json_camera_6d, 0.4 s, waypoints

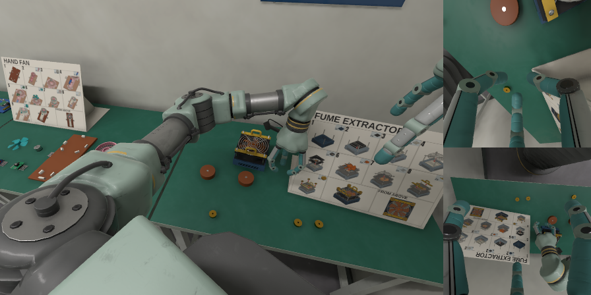R 305 -10 303, 0 69 72, -79 -45 43, 142, tips 0 -82 147, 71 41 147, -71 41 147. L 197 63 644, -6 80 60, 26 -57 78, 34, tips 0 25 147, 21 -12 147, -21 -12 147. Base. Head 38 46. Camera 645, 0 -69 -72
{"right": {"position": [0.305, -0.010, 0.303], "rotation": [-0.618, 0.568, -0.544, -0.786, -0.446, 0.428], "gripper": 0.142, "thumb": [0.000, -0.082, 0.147], "index": [0.071, 0.041, 0.147], "middle": [-0.071, 0.041, 0.147]}, "left": {"position": [0.197, 0.063, 0.644], "rotation": [-0.964, -0.203, 0.170, 0.258, -0.571, 0.779], "gripper": 0.034, "thumb": [0.000, 0.025, 0.147], "index": [0.021, -0.012, 0.147], "middle": [-0.021, -0.012, 0.147]}, "base": [0.000, 0.000, 0.000], "head": [0.663, 0.804]}

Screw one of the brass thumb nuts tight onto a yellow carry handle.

{"right": {"position": [0.306, -0.010, 0.302], "rotation": [-0.618, 0.567, -0.544, -0.786, -0.446, 0.428], "gripper": 0.142, "thumb": [0.000, -0.082, 0.147], "index": [0.071, 0.041, 0.147], "middle": [-0.071, 0.041, 0.147]}, "left": {"position": [0.306, 0.197, 0.597], "rotation": [-0.982, -0.134, 0.130, 0.187, -0.708, 0.681], "gripper": 0.034, "thumb": [0.000, 0.025, 0.147], "index": [0.022, -0.012, 0.147], "middle": [-0.021, -0.012, 0.147]}, "base": [0.000, 0.000, 0.000], "head": [0.663, 0.804]}
